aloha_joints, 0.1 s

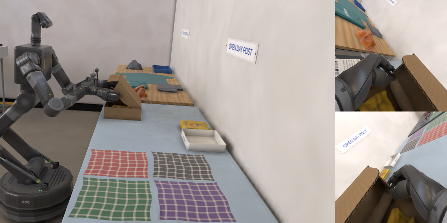R joints 39 26 -55 110 -35 -83 156, 580 -134 176, 93 32 -16, 33 -94 0, 1, tips 15 35 124, 21 52 125, 3 50 125, -13 55 121, -28 49 109. L joints 28 18 -41 110 -41 -74 145, 580 137 177, 93 -33 -16, -33 -94 -1, 2, tips 15 -38 124, 23 -56 127, 4 -53 124, -13 -51 121, -28 -49 109. Torso joints 279. Base. Camera 666 -2190 674, 12 95 -28, 99 -10 10
[0.488, 0.307, -0.713, 1.923, -0.718, -1.283, 2.530, 0.02, 0.015, -0.038, 0.124, 0.023, -0.056, 0.127, 0.004, -0.053, 0.124, -0.013, -0.051, 0.121, -0.028, -0.049, 0.109, 0.673, 0.450, -0.962, 1.918, -0.607, -1.441, 2.724, 0.01, 0.015, 0.035, 0.124, 0.021, 0.052, 0.125, 0.003, 0.050, 0.125, -0.013, 0.055, 0.121, -0.028, 0.049, 0.109, 0.279, 0.000, 0.000, 0.000]

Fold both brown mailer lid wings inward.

[0.450, 0.314, -0.726, 1.916, -0.740, -1.252, 2.570, 0.00, 0.018, -0.048, 0.121, 0.020, -0.039, 0.121, 0.004, -0.050, 0.122, -0.013, -0.050, 0.121, -0.028, -0.049, 0.110, 0.607, 0.438, -0.941, 1.915, -0.655, -1.396, 2.728, 0.00, 0.018, 0.045, 0.121, 0.020, 0.041, 0.120, 0.004, 0.045, 0.123, -0.013, 0.055, 0.120, -0.028, 0.049, 0.109, 0.279, 0.000, 0.000, 0.000]
